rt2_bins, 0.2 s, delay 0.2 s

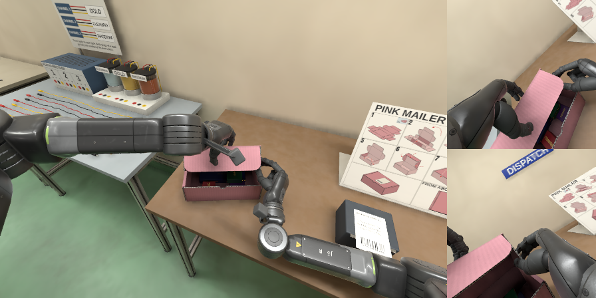R 488 -117 128, 90 41 -12, 42 -81 40, 2, tips 16 38 125, 25 59 126, 6 52 125, -10 43 57, -21 41 52. L 480 4 193, 25 -3 -97, -85 47 -23, 59, tips 15 -10 124, 23 -85 125, 6 -83 126, -10 -40 66, -22 -39 60. Base. Head 0 42. Camera 82 -1 574, 73 0 -68, 0 -100 0

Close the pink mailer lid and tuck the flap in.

0 127 128 128 128 128 128 242 129 125 128 128 131 128 127 129 128 128 128 128 128 128 128 128 128 128 128 128 128 105 128 128 128 128 128 128 128 128 128 128 128 128 128 128 128 128 128 128 128 128
